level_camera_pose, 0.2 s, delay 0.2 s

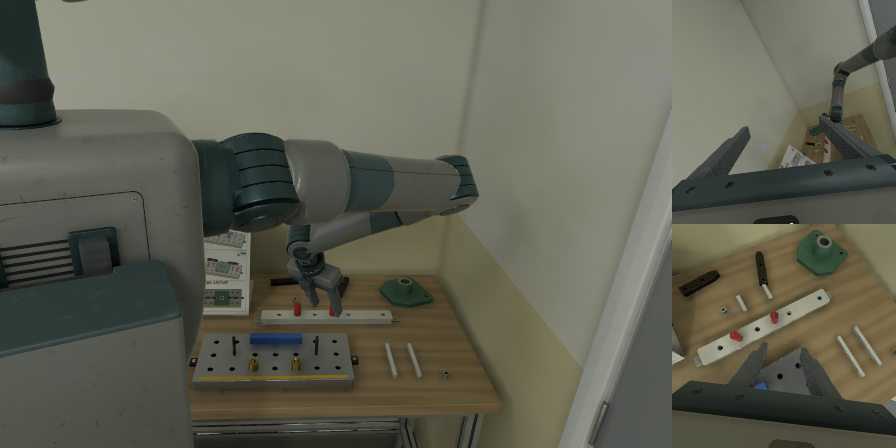R 14 701 1051, 23 90 37, 85 0 -53, 60. L -594 190 924, 87 7 50, 44 35 -83, 128. Base. Camera 805, 2 41 91, 100 -6 0
R503675513523590537585500447060 L351547481587507550544535417128 B500500500

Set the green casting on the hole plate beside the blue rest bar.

R523675532521590538588499452068
